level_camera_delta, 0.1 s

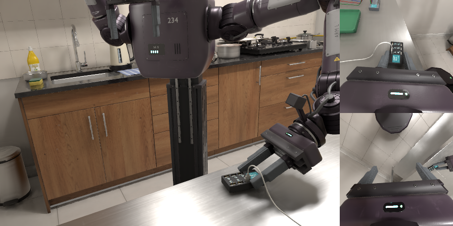R -93 18 709, 0 100 0, 94 0 -33, 110. L 144 296 452, -84 50 -20, -24 -1 97, 39. Camera 1177, -2 32 95, 100 6 0

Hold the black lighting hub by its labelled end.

R500500500500500500500 L495478504500504499490
